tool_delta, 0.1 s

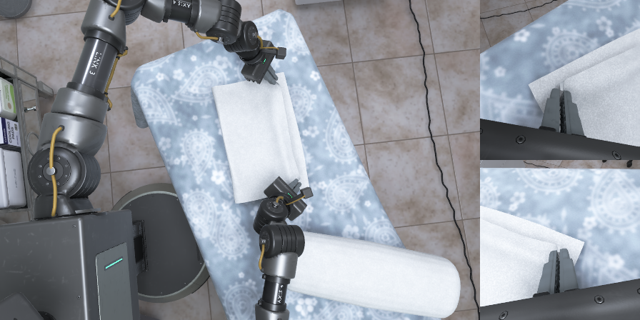R 168 1035 26, 44 80 42, 69 0 -72, 3. L 102 1034 344, 47 85 -24, -46 0 -89, 4. Camera 1872, 0 100 9, 100 0 0

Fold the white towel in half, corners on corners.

R501501502499500501498 L501498502500500500496
